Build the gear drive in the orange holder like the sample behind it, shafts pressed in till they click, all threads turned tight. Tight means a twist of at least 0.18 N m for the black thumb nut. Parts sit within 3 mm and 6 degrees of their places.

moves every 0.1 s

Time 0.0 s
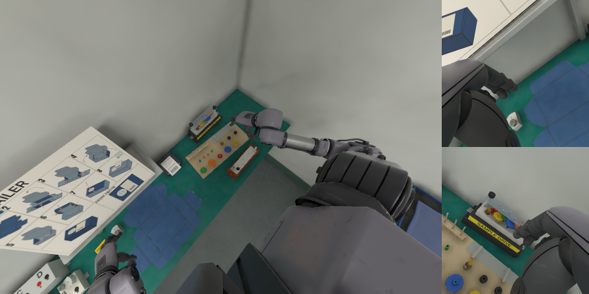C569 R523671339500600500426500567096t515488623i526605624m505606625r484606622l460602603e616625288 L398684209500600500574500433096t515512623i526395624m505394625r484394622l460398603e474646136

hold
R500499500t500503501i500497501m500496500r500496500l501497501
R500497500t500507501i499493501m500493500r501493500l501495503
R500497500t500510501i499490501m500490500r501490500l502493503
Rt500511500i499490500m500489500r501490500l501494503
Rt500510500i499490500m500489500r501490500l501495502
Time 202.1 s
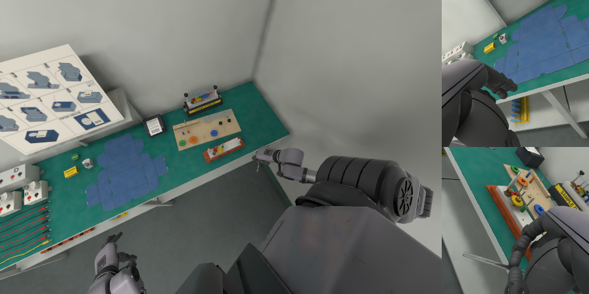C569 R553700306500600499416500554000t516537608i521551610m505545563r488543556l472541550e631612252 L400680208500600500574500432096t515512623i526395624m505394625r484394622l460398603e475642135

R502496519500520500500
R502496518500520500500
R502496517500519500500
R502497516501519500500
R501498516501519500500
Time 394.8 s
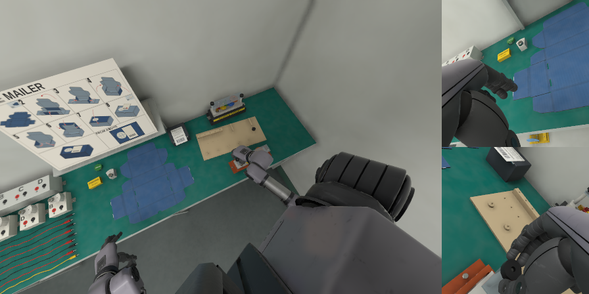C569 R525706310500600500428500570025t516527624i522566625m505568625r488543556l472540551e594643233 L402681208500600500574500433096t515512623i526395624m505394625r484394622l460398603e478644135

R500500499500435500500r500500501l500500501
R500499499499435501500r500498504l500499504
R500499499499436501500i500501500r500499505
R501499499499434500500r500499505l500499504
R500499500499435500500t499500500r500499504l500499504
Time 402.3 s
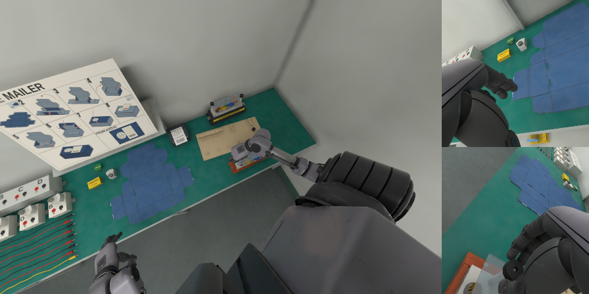C569 R526706310501600501411501454027t516526624i522567625m505568625r488542556l472539551e605640269 L402682208500600500574500433096t515512623i526395624m505394625r484394622l460398603e478644135

R500499500499437501500m500499500r500498510l501498509
R500499501499444500500t499503500i500496500m500495500
R500499500498453500500
R501499500499466500500t500503501i500501500m500495500
R502499501499478500500t500501500i500497499m500499500
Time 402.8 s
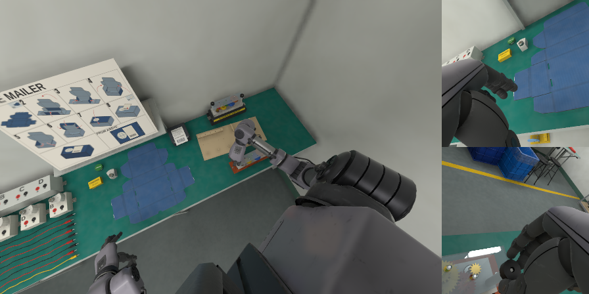C569 R525706310499600500470500405024t516527625i523571626m505563625r489540566l473537560e585648277 L402681208500600500574500433096t515512623i526395624m505394625r484394622l460398603e478644135

R503499500499489499500t500508498i499492498m500498499r500501498l500501498
Rt501513496i499487498m500495498r500500497l500500497
Rt501516495i499486497m500494497r500500497
R504500501t501514496r500500497l500500498
Rr500500497l500500498
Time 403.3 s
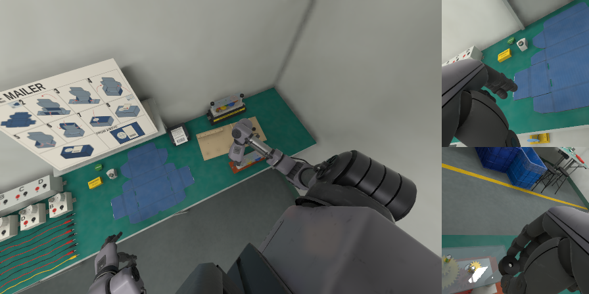C569 R525706310500600499475499403017t516533623i523571627m505559623r489540562l473538557e581649277 L402681208500600500574500433096t515512623i526395624m505394625r484394622l460398603e478644135

Rt502520493i499482495m500494498r500500497l500500498
R504500501t502524490i498479493m500492496r500500497l500500498
R504500502501502500500r500501497l500500498
R504501501501507499500t502523490i498478493m500493497l500501498
R505500500500515499500i498478493r500501498l500501498
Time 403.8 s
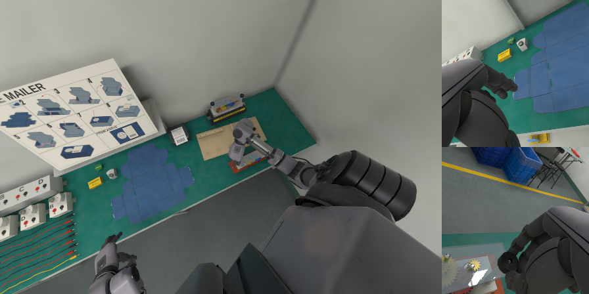C569 R525706310499600500470500404007t513539621i522569626m505551619r488541558l473538554e583648277 L402681208500600500574500433096t515512623i526395624m505394625r484394622l460398603e478644135

R504500500500522499500t505520492i498477493r500501498l500501498
R504500500500527500500t507520492m500497500
R503500500500528500500t508521491i498477493r500501499l500501499
R502500500500528500500t508522490i498477493m500496499
R502500499500528500500
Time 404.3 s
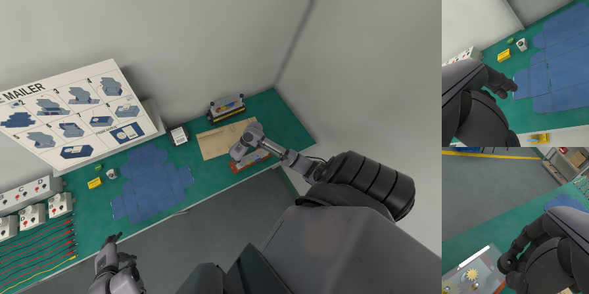C569 R525706311501600500428500430004t513539622i522568626m505549620r488542556l472539551e596643276 L402682208500600500574500433096t515512623i526395624m505394625r484394622l460398603e478644135

R501500499500528501500
R500500499500529501500t508524490i498476493m500497499r500501500l500501499
R501500499500529501500
R501500498500529500500t510525489m500497499
R501500498500524500500t511526488i498477492m500496498
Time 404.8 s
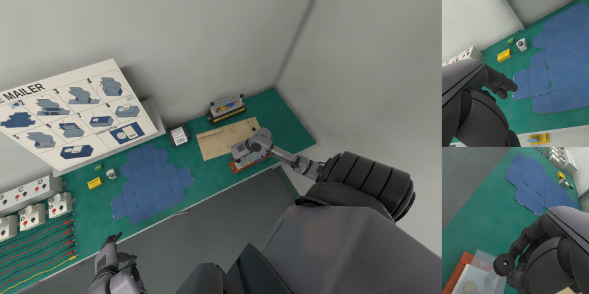C569 R525706311500600500404500472000t512541622i522563626m505548621r488543556l472540551e606639270 L402682208500600500574500433096t515512623i526395624m505394625r484394622l460398603e478644135

R501501497500517500500
R502501495499512500500t506524489m500494498
R502501494499510500500
R502501495499509500500i498482493
R502501495500509500500t506524489i498481493m500492496
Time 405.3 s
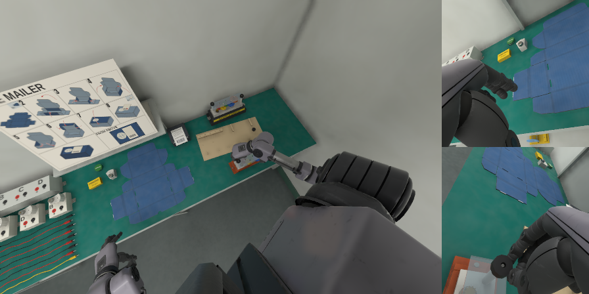C569 R525706312500600500400500492000t512542622i521559625m505549622r488543556l472540551e608639264 L402682208500600500574500433096t515512623i526395624m505394625r484394622l460398603e478644135

R502501495500514500500
R502501495499522500500
R502502495499527500500t507524488
R502502495499528500500
R502502494499529500500i499483493m500490495
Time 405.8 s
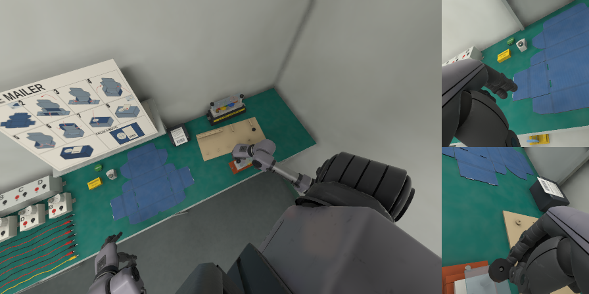C569 R525706312500600501404500527000t512544621i521554625m505550622r488543556l472540551e606640252 L402682208500600500574500433096t515512623i526395624m505394625r484394622l460398603e478644135

R501501493499529500500t506522489i499486494
R501501493499529500500
R501502493499529500500
R500502493499529500500
R499502493499529500500t506520490
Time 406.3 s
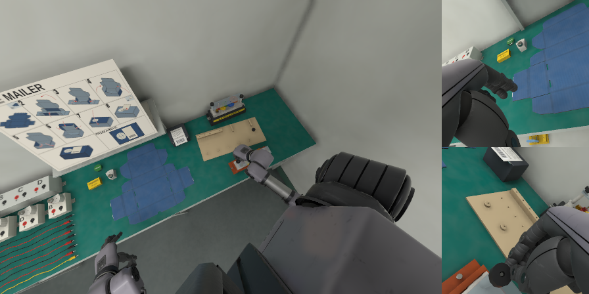C569 R526706312500600500432500573000t512548620i521551624m505553624r488543556l472540551e595643235 L402682208500600500574500433096t515512623i526395624m505394625r484394622l460398603e478644135

R499502493500529500500
R499502493500528500500i499489495
R499502493499525500500m500486493
R499502493499520500500
R499502493499513500500
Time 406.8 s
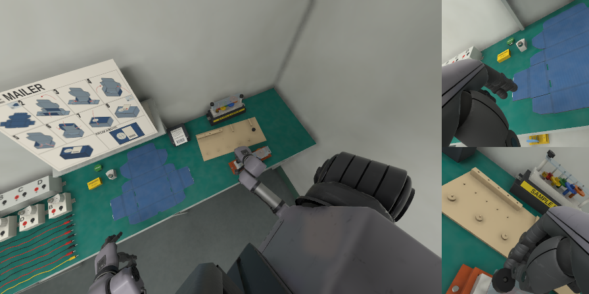C569 R526706312500600501467499594000t512550620i521550624m505554624r488543556l472540551e583644225 L402682208500600500574500433096t515512623i526395624m505394625r484394622l460398603e478644135

hold
hold
R499502494
R500502498
R501501501
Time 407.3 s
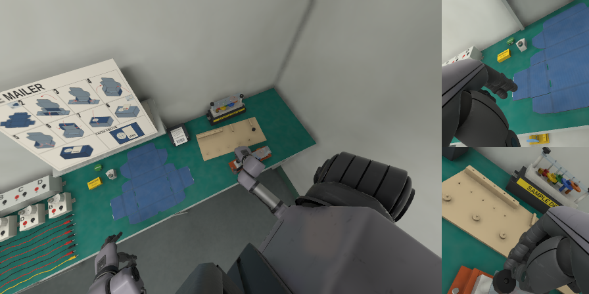C569 R526706312500600500470500595000t512550620i521550623m505554624r488543556l472540551e582644225 L402682208500600500574500433096t515512623i526395624m505394625r484394622l460398603e478644135

R501498501
R501494500m500485493
R500490499
R500489499t505515493i499492496m500487494
R500493500t504506497i500499499m500494497r500499502l500499502
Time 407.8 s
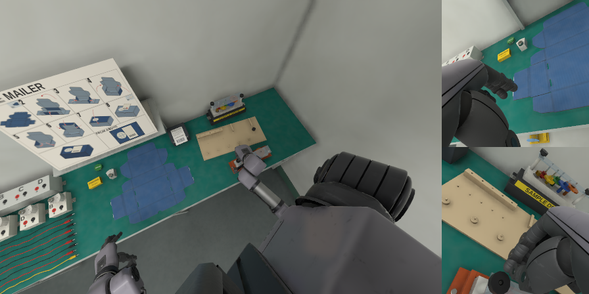C569 R526702312500600500470500595000t512548621i521549623m505553625r488543556l472540551e582644225 L402682208500600500574500433096t515512623i526395624m505394625r484394622l460398603e478644135

Rt502489502i501510501m500507500r500497506l501498505
Rt501477504i501515502m500515501r500499507l500499506
Rt500476504i502519502m500512501r500498507l500500506
Rt502483502m500511501r500499505l500499504
Rl500499503
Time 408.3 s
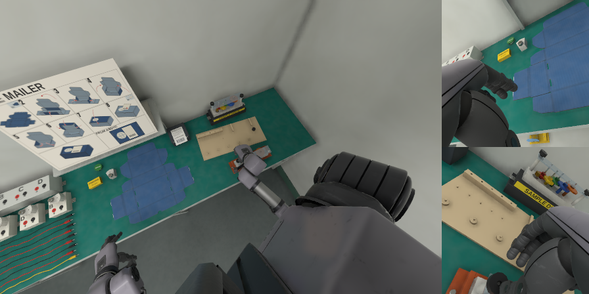C569 R526702313500600500470500595027t513525624i522568625m505567625r489540565l473539558e582644225 L402682208500600500574500433096t515512623i526395624m505394625r484394622l460398603e478644135

Rt502498500
hold
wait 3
R498500496500495500500
R497500493500487500500
R498500494500475500500
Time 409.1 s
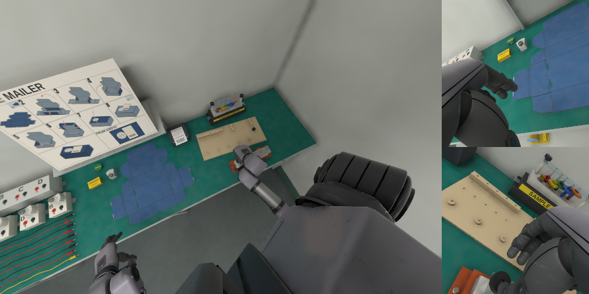C569 R525702311500600500463500593032t515523624i523570625m505570626r489540566l473538560e583644224 L402682208500600500574500433096t515512623i526395624m505394625r484394622l460398603e478644135

R499500498500463500500
R501500500500451500500
R500499500500441501500
R501499500500437501500
R501499499499436501500
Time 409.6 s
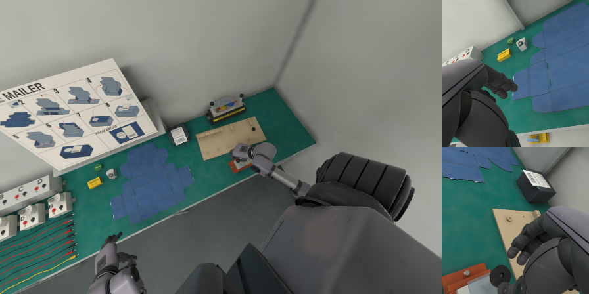C569 R525702310501600501405500532032t515523624i523570625m505570626r489540566l473538560e605640249 L402682208500600500574500433096t515512623i526395624m505394625r484394622l460398603e478644135

R500499499499435500500
R500499500499435500500
R500499500499435501500
R501499500498437500500
R501499500498443500500
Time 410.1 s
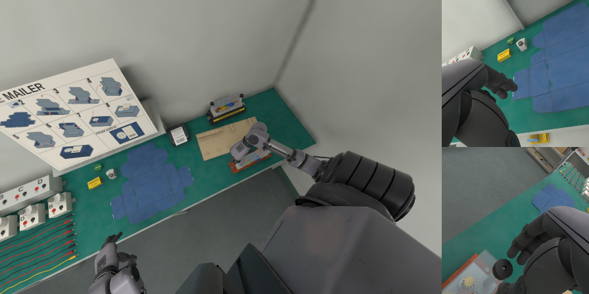C569 R526702310500600501430501429032t515523624i523570625m505570626r489540566l473538560e600641277 L402682208500600500574500433096t515512623i526395624m505394625r484394622l460398603e478644135

R500499500499453500500
R500499500499467500500
R500500500499480499500
R500504501500490499500
R500509500500496499500
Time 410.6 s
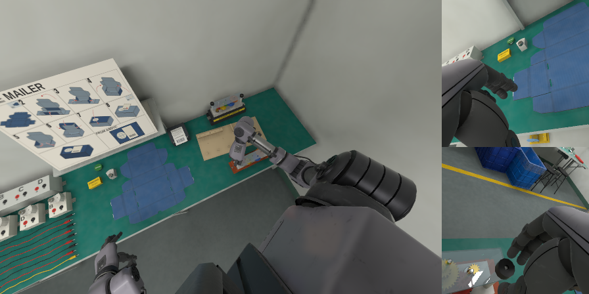C569 R526702310499600500476500403032t515523624i523570625m505570626r489540566l473538560e584647278 L402682208500600500574500433096t515512623i526395624m505394625r484394622l460398603e478644135

R500511500
R500510500t500502500i500498500m500498500
R500506500t500505500i500495500m500494500
Rt500505500
R500501500t500505500i500495500m500494500
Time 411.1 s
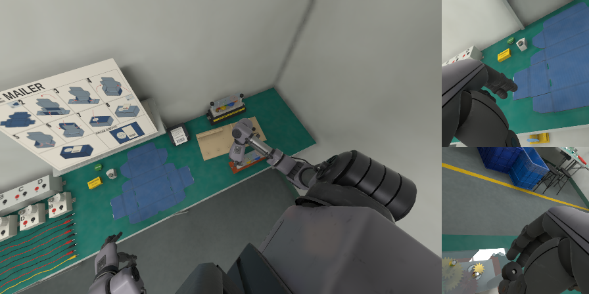C569 R526706310500600500476500403024t515527624i522566625m505566626r489540566l473538560e581648277 L402682208500600500574500433096t515512623i526395624m505394625r484394622l460398603e478644135

Rt500499500i500495500m500495500
Rt500506498i500497499m500497498
Rt501518494i499493497m500493496r500500498l500500498
Rt503529490i499489496m500488494r500500497
Rt503529489i499488496m500487494l500500497
Rt502521493i499490497m500489496r500500497
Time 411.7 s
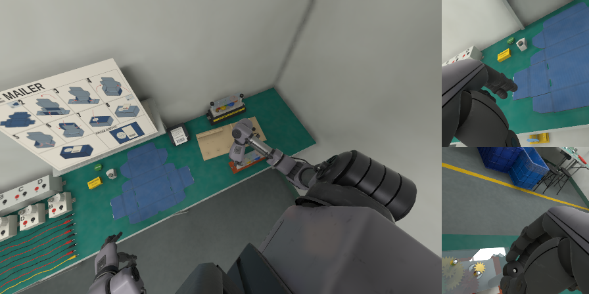C569 R526706310500600500476500403017t516531624i522562625m505563625r489540563l473538557e581648277 L402682208500600500574500433096t515512623i526395624m505394625r484394622l460398603e478644135

Rt501518494i499491497r500500497l500500498
Rl500500498
Rr500500497l500500498
hold
Ri499492498m500490496r500501497l500501498
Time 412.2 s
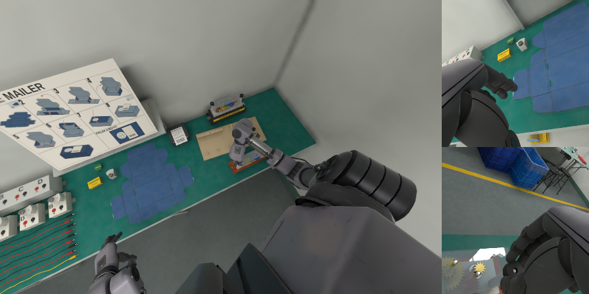C569 R526706310500600500476500403017t515531624i522562625m505563625r489540559l473538554e581648277 L402682208500600500574500433096t515512623i526395624m505394625r484394622l460398603e478644135

hold
hold
R500500501500501500500i499491497r500501499l500501498
R499499501500506500500
R499499501500512500500
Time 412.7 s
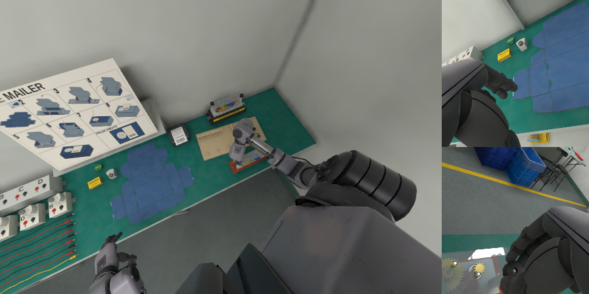C569 R526706310500600500471500404017t515531624i522562625m505563625r488542557l472540551e582648277 L402682208500600500574500433096t515512623i526395624m505394625r484394622l460398603e478644135

R499500501500519500500m500489495r500501499l500501499
R499500501500524500500
R500499501500528500500
R500500500500529500500
R500500501500529500500t503520493m500488495
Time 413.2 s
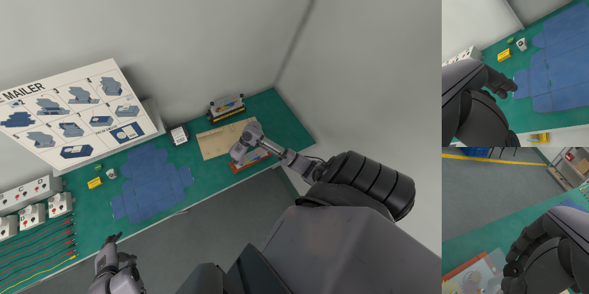C569 R525706310500600499432500426017t514531624i522562625m505563625r488543556l472540551e595644277 L402682208500600500574500433096t515512623i526395624m505394625r484394622l460398603e478644135

R500500501500528500500t504523491i499490496m500487494
R500500501501528500500t503518494i499492498m500489496
R501500500501528500500t504521493i499491497m500487495
R501500500501528501500t504520493m500488495
R501500501500528501500
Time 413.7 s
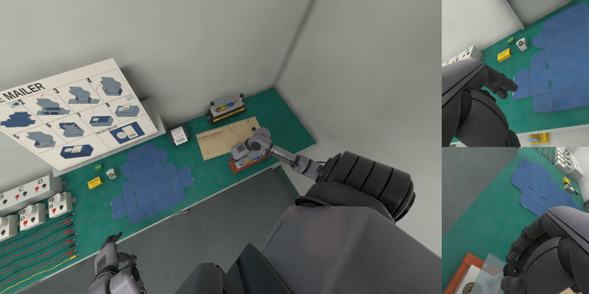C569 R525706311500600500405500467017t514531624i522562625m505564625r488543556l472540551e606639271 L402682208500600500574500433096t515512623i526395624m505394625r484394622l460398603e478644135

R500500501500528500500t504522492i499490497m500486494
R500500501500528500500t504519493i499491497m500487494
R501500501501528500500t504522492i499490497m500486494
R502500501501529499500t505525490i499489496m500484493
R502500501500529499500t505525490i499488496m500483492
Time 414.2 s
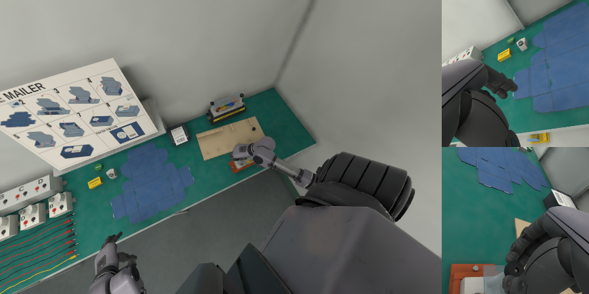C569 R525706310500600499401500516015t513533623i522561625m505565626r488543556l472540551e608639257 L402681208500600500574500433096t515512623i526395624m505394625r484394622l460398603e478644135

R502500502500527499500
R502500502501521499500m500482491
R502501502501515499500t507524490m500481491
R502500502500498500500
hold
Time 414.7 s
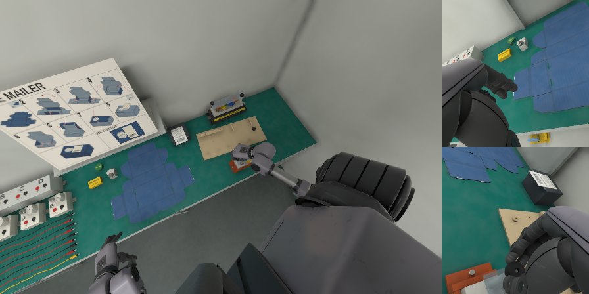C569 R522708307499600499408499539015t513533623i522560624m505565625r488543556l472540551e601643244 L399684205500600500574500433096t515512623i526395624m505394625r484394622l460398603e475646133

R502499503
hold
hold
R501500501500500500500
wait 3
Rt506522492i499490496m500483492
Rt503510497i500495498m500492497
Rt500499500i500501500m500500501
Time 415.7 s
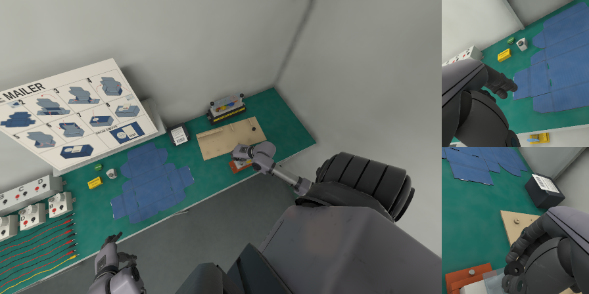C569 R525706310498600499406499535016t514532623i522561625m505565625r488543556l472540551e605641249 L402681208500600500574500433096t515512623i526395624m505394625r484394622l460398603e478644135

Rm500501500
Ri500501500
Rt500500499m500501499
Rt500499500i500501500m500501500
Rt500495500i500505500m500504500r500499502l500499501
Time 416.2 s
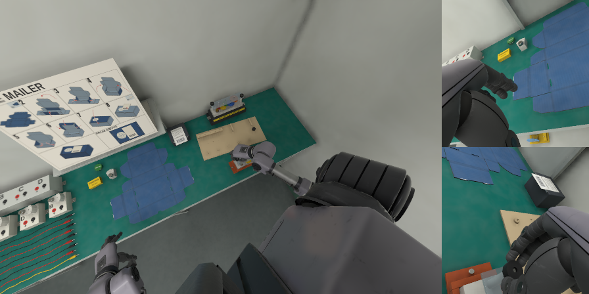C569 R525706310499600499406499535020t514530623i522564625m505567626r488543556l472540551e605641249 L402681208500600500574500433096t515512623i526395624m505394625r484394622l460398603e478644135

Rt500494501i501506500m500503500r500499505l500499504
Rt501494501m500501499r500499505
Rt501497501i500502500r500499506l500499505
Rt501500500r500499505l500499504
Rt500501500r500499504l500499504
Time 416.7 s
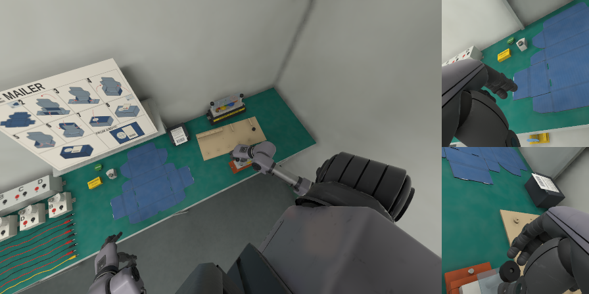C569 R525706311499600499406499535031t515523624i523570625m505569625r489541563l473539557e605641249 L402682208500600500574500433096t515512623i526395624m505394625r484394622l460398603e478644135

Rl500499503
Rr500500501
Rr500500501
R500500500500500499500t500503500i500497500m500497500
R500501500501500498500t500504500i500496500m500496500
R500501500t500504500m500496500
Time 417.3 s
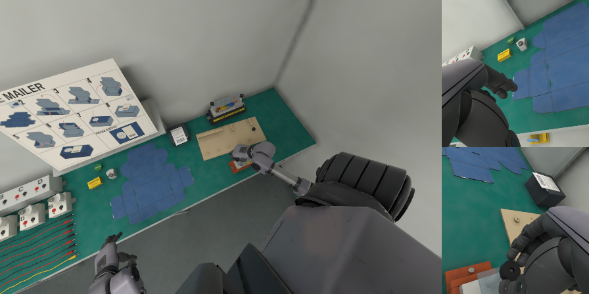C569 R525706311500600500406500535025t515527624i522567625m505566625r489540566l473538559e604641248 L402682208500600500574500433096t515512623i526395624m505394625r484394622l460398603e478644135

Rt500504500i500496500m500496500
R501500500t500499500i500496500m500496500
Ri500496500m500496500
Rt500501500i500499500m500499500
R501500500500503500500t501514497i500494498m500495498r500500499l500500499
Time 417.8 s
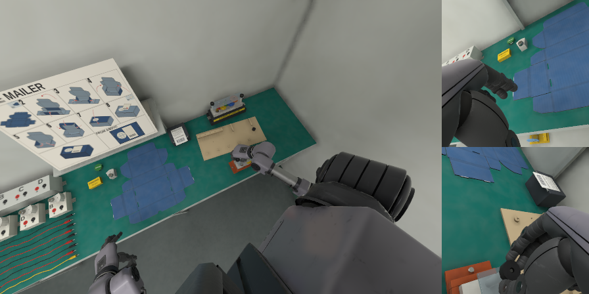C569 R525706311500600500406500535021t515527624i522564625m505563625r489540566l473538559e604641248 L402682208500600500574500433096t515512623i526395624m505394625r484394622l460398603e478644135

R501500500500506500500t502525492i499489496m500490495r500500497l500500497
R501500500500508500500t503530488i499485494m500486493
R500500501500508500500i499484495r500500497
R500500501501508500500t503523492i499486496m500488495r500500497l500500498
R500500501501509500500t504521493i499487496m500489496l500500498
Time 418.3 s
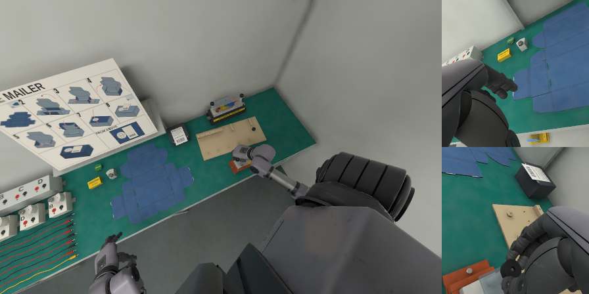C569 R525706311500600500412500547017t514531624i522564625m505562624r489540561l473538556e602642243 L402681208500600500574500433096t515512623i526395624m505394625r484394622l460398603e478644135

R501500500500509499500t505524491i499485495m500488495r500500497l500500498
R501500501500509499500t505528489i499484494m500487494l500500498
R500500501500508500500i499483494r500501497l500501498
R500500500501508500500t506528488l500501498
R501500501501509500500r500501498l500501498
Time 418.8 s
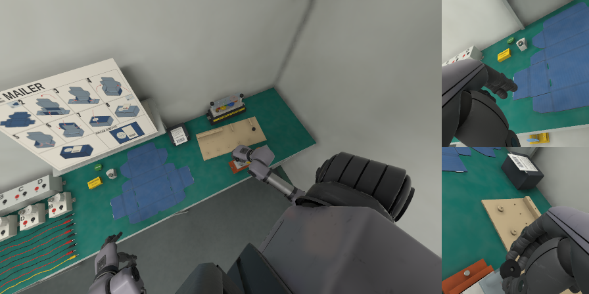C569 R525706311500600500420500560016t512531624i522563625m505561624r488541558l473539553e598642238 L402682208500600500574500433096t515512623i526395624m505394625r484394622l460398603e478644135

R500500500500509500500r500501498
R500500501500509500500
R500500501500509499500t508528489r500501499l500501499
R500500500500509499500
R500500500500508500500
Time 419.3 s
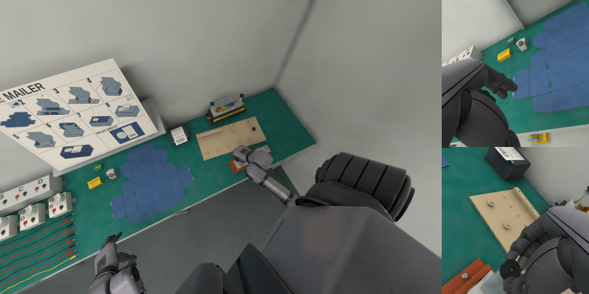C569 R525706311501600500430501571015t511532623i522563625m505561624r488542556l472540551e594643233 L402682208500600500574500433096t515512623i526395624m505394625r484394622l460398603e478644135

R500500500500506500500t510528488l500501500
hold
hold
R500500500500504500500
R500500500500507500500t511528488
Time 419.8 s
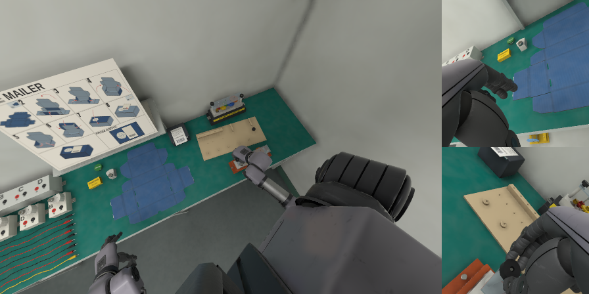C569 R525706311501600500435500576015t512532623i522563625m505560624r488542556l472541551e592643231 L402682208500600500574500433096t515512623i526395624m505394625r484394622l460398603e478644135

R500500500500509500500
R500500500500509500500
R500500500500509500500
R500500500500509500500
R500500500500507500500
